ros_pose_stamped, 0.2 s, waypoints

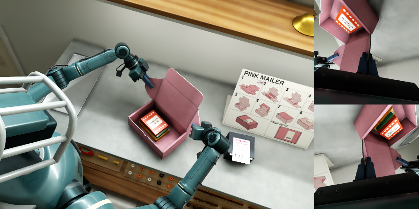R 618 -135 166, 28 67 -68, -78 57 24, 2. L 614 147 168, 26 -67 -69, 79 56 -24, 2. Base. Camera 70 -401 1186, 41 37 -84, 75 -66 7
right_pose: {position: {x: 0.6181, y: -0.1352, z: 0.1655}, orientation: {x: -0.374, y: 0.838, z: 0.272, w: 0.290}}
right_gripper: {position: 0.0024}
left_pose: {position: {x: 0.6145, y: 0.1465, z: 0.1684}, orientation: {x: 0.382, y: 0.838, z: -0.271, w: 0.281}}
left_gripper: {position: 0.0024}
base: {forward: 0.0000, left: 0.0000, turn_left: 0.000}

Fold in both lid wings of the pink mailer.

right_pose: {position: {x: 0.6038, y: -0.1296, z: 0.1665}, orientation: {x: -0.325, y: 0.858, z: 0.214, w: 0.336}}
right_gripper: {position: 0.0000}
left_pose: {position: {x: 0.5998, y: 0.1410, z: 0.1703}, orientation: {x: 0.335, y: 0.856, z: -0.208, w: 0.335}}
left_gripper: {position: 0.0002}
base: {forward: -0.0001, left: -0.0001, turn_left: 0.000}
